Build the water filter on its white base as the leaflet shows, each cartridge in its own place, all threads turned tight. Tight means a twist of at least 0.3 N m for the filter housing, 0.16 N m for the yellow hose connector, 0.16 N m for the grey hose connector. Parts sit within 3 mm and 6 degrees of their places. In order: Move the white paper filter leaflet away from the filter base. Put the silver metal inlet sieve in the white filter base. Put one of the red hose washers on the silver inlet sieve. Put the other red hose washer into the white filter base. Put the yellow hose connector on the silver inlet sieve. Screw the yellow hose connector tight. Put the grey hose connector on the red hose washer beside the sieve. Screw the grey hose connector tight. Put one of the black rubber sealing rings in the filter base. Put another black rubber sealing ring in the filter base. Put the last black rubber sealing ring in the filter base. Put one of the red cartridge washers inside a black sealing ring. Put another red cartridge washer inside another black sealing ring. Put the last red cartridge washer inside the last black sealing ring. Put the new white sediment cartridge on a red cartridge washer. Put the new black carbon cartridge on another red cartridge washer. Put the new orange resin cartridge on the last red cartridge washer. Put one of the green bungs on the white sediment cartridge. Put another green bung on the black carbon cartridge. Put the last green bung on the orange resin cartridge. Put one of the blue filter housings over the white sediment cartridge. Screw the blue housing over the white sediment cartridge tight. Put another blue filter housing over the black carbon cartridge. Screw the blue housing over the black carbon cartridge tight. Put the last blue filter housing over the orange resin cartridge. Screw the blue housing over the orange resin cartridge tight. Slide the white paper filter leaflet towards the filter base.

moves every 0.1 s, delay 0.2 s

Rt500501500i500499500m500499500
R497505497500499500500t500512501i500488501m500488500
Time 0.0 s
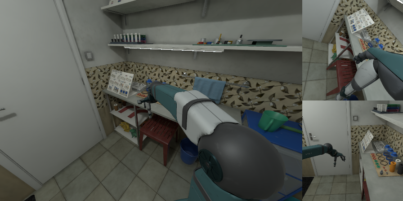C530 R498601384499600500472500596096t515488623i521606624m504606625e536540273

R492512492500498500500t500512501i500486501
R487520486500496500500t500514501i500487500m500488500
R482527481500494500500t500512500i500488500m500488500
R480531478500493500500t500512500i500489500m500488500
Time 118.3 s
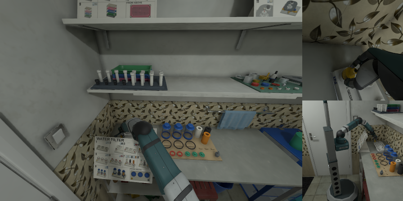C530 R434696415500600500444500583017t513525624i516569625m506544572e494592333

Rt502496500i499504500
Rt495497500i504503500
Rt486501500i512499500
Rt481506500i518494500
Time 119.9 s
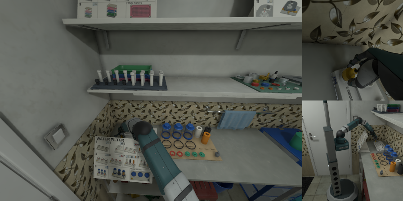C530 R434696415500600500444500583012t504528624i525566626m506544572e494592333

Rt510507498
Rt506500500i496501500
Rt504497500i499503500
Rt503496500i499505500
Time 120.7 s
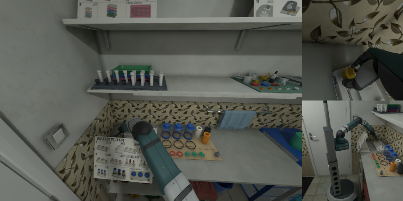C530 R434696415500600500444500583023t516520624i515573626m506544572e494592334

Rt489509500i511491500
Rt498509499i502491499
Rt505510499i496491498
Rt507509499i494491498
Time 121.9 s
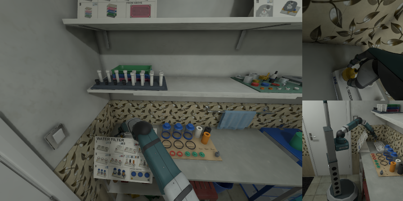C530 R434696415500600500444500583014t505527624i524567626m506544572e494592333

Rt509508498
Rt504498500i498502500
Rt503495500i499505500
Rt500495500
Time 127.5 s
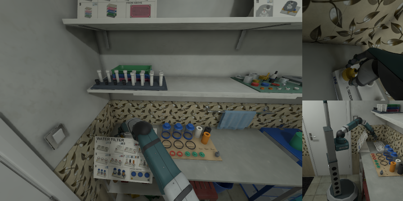C530 R434696415500600500444500583009t500530624i529563626m506544572e493592334

Rt513505498i492495498
Rt512506498i493494498
Rt510508498
Rt505499500i497501500
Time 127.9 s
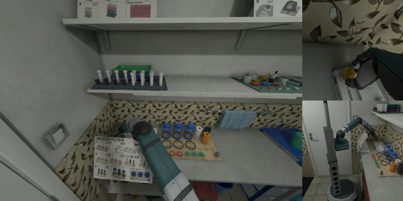C530 R434696415500600500444500583016t511525624i519568626m506544572e494593334

Rt503496500i498504500
Rt501496500i499504500
Rt495497500i504503500
Rt486501500i512499500
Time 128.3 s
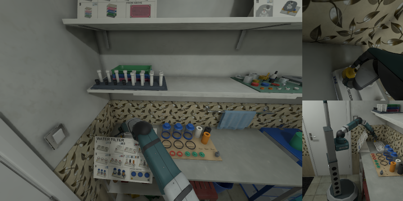C530 R434696415500600500444500583020t517522624i514571625m506544572e494592334

Rt481506500i517494500
Rt483509500i515492500
Rt493509500i508491500
Rt502510500i500491499
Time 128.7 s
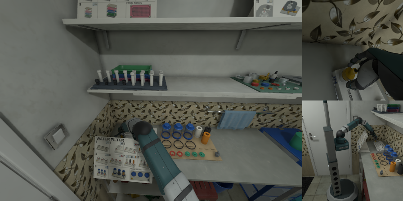C530 R434696415500600500444500583018t500524624i529570626m506544572e494592334

Rt507510499i495491498
Rt508506500i495493499
R500500500t507504500i495495499
Rt507502500i495496499
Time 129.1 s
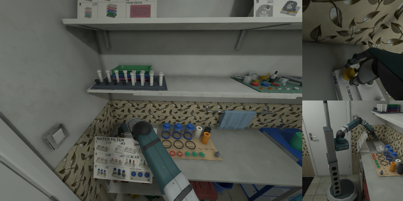C530 R434696415500600500444500583005t499533624i532561625m506544572e494592334

Rt508502499i493497498
Rt510501499i492497498
Rt511502499i491497498
Rt512504499i492496498
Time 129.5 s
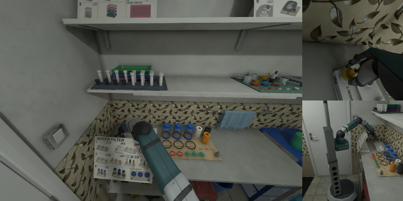C530 R434696415500600500444500583009t502530624i528564626m506544572e494593334

Rt511505498i492494498
Rt510507498
Rt505499500i496500500
Rt503497500i498503500
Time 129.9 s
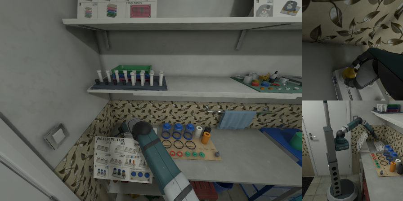C530 R434696415500600500444500583016t513525624i517569626m506544572e493593334

Rt502495500i499505500
Rt498496500i501503500
Rt490499500i509501500
Rt483504500i516496500
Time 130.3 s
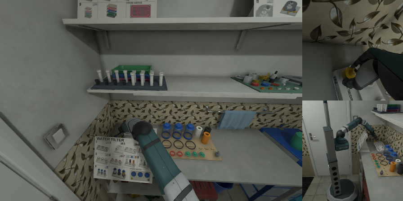C530 R434696415500600500444500583022t517521624i514573626m506544572e494593334

Rt482509500i518492500
Rt489510499i511491499
Rt498510499i502491499
Rt505510499i496491498
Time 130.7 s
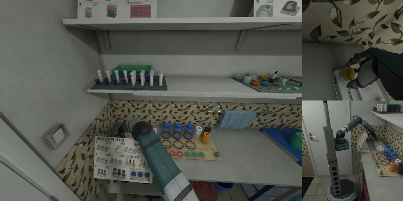C530 R434696415500600500444500583018t500524625i530569626m506544572e494593334

Rt507508500i494491499
Rt507504500i495495499
Rt507503500i495496499
Rt509502499i494497498
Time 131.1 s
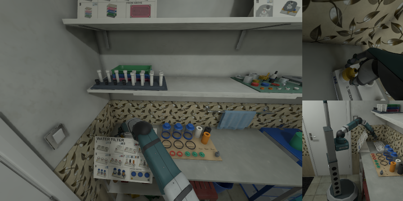C530 R434696415500600500445500583005t498533624i532561625m506544572e494593334

Rt510502499i493497498
Rt512503499i492497498
Rt512504499i491496498
R501500500t512505499i491495499
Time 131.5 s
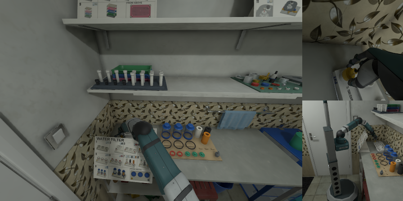C530 R434696415500600500444500583011t503528624i526565625m506544572e493593334

Rt511507498
Rt509508498
Rt505498500i498501500
Rt503495500i498504500
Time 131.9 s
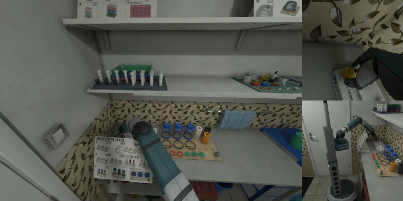C530 R434696415500600500444500583017t513525624i516569626m506544572e493593334

Rt501495500
Rt494497500i506502500
Rt485502500i514498500
Rt481507500i518493500
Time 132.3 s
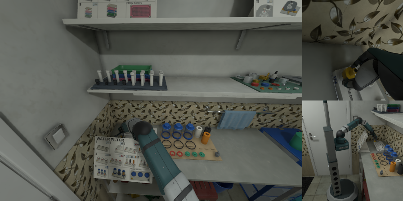C530 R434696415500600500444500583023t516520624i514573626m506544572e494593334

R500500500t485510500i513491499
Rt494510500i505492499
Rt503510500i498492499
Rt507510499i495491498
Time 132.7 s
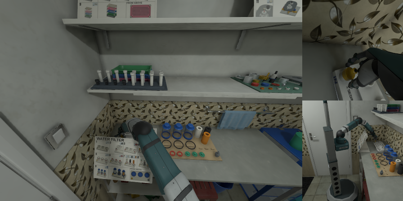C530 R434696415500600500444500583013t496527625i534565626m506544572e494593334

Rt507505500i495494499
Rt507503500
Rt508503500i494496499
Rt509502499i493497498
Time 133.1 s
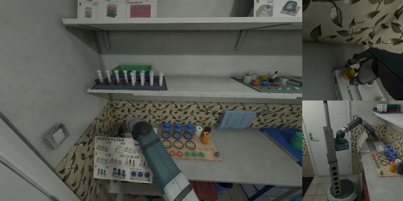C530 R434696415500600500445500583006t498532624i531562625m506544572e494593334

Rt511502499i492497498
Rt513503499i492496498
Rt514504499i492496498
Rt514505498i492495498
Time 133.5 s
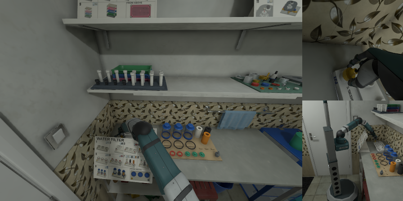C530 R434697415500600500444500583012t502528624i525566626m506544572e493593334

Rt512507498
Rt507507499i497493499
Rt505502500i498498500
Rt505497500i498504500
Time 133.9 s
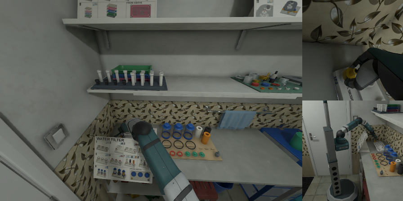C530 R434697415500600500444500583016t512525624i516568625m506544572e493593333

Rt505496500i499505500
Rt502496500
Rt500498500
Rt498499500
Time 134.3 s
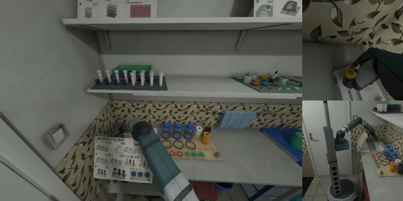C530 R434696415500600500444500583022t517522624i514573626m506544572e493593334

hold
Rt500499500
Rt499500500i501500500m500500502
hold
R500500500500499500500t499500500
R500499500502495497500m500499501
R499499499504490494500
R498499499506487493500
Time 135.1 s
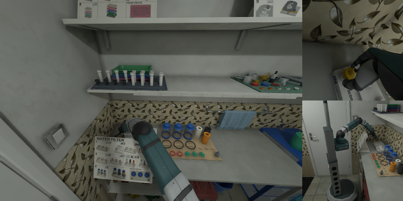C530 R434696415501600500443500582024t515520624i515574626m506544573e493593334

R499500499507487493500
R499500499507487493500
R499500498506488494500
R500500499504492496500
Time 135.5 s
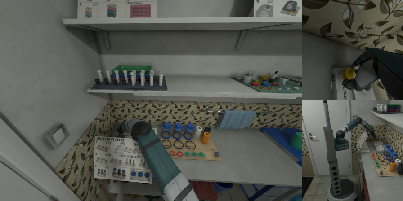C530 R434696415510599511429500570023t515520624i515574626m506543574e493592333

R500500500
hold
Rt500504500i500494499
hold
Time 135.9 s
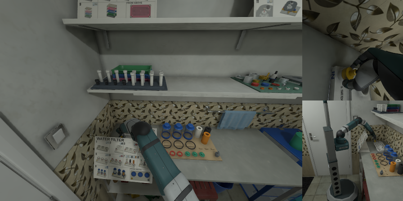C530 R434696415514598517422500563023t515520624i515574626m506543574e492592333

Rt500504500i500495500
Rt500504500i500501500
Rt500502500i500497500
Rt500510498i501489498m500500498
Rt501517495i502481495m500500497
Rt502519495i503481494m500500497
Rt502521494i503479493m500500497
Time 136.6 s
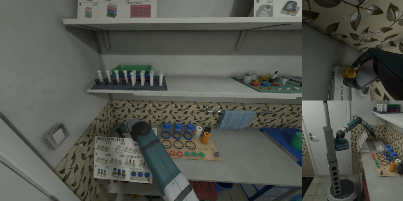C530 R434696415514598517423500563016t515525624i515568625m506543572e492592333

Rm500500497
Rt501521494m500500497
Ri503480494m500500497
hold
R501499500497505503500m500500497
R501499501494511506500
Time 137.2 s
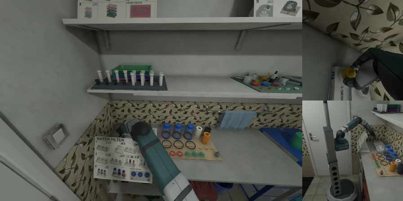C530 R434696415514598517423500563015t516525624i515568625m506543567e492592333

R501499502493514507500
R502499502493515508500t503520494m500501498
R502500501493515508500
R502500501494514508500t506521494m500501499
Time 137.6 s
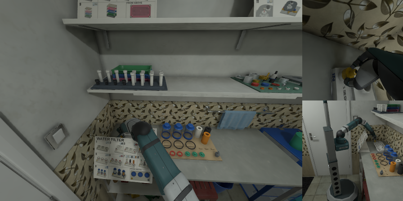C530 R434696415508599508432500573015t513525624i516568625m506543565e493593333

R503499502495514508500t509520495m500501499
R504499502495515509500
R504500501495515510500t511520495
R504500501495515510500
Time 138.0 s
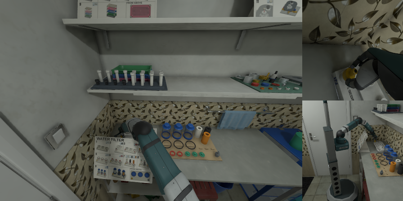C530 R434696415497600498449500586015t509526624i517567625m506545563e494592334

R504500501496514510500t512521494
R504500501497514510500
R504500501498509507500t514521494
R503500501t511516496i500484495
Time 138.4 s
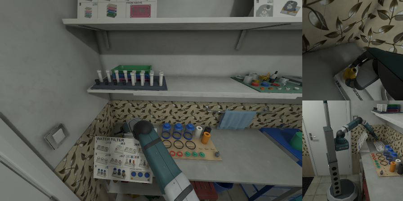C530 R434696415481598494468500595015t509526624i517567625m506545562e495591334

Rt504506499i499494498
Rt499499500i500501500
R502500501t500497500i501503500
Rt500495500i501504500
hold
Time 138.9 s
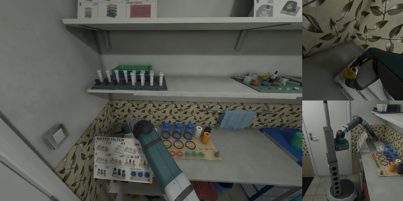C530 R434696415475597494476500597017t509525624i517569625m506545562e495591334

Rt501497500m500499502
Rt504498501i499501500m500499507
Rt505499501i498501500m500498507
Ri498501500m500499507
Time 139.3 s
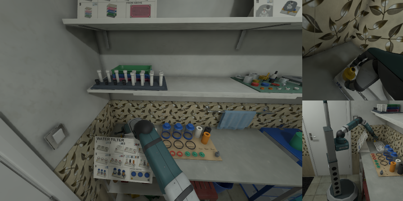C530 R435696415475597494476500597023t509521624i518573625m506545563e495591334

Rt502500500m500500505
Rt501500500m500501504
Rt501500500
R500499500
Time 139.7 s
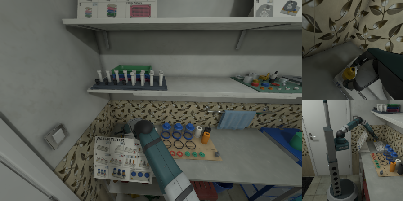C530 R435696415475597494476500597024t514520624i516574625m506543572e495591334

R501490500
R502480499
R508477498500501500500
R517479497499502500500t500498500i499502500
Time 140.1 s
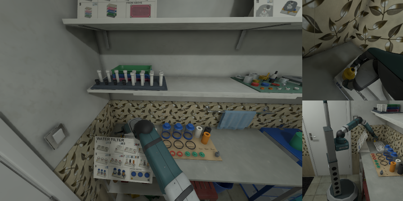C530 R435695415475597494476500597024t515519624i516574625m506544574e496590333

R530484495499503499500
R541488493500504499500i500501500
R549491492500505499500
R552493491500506499500
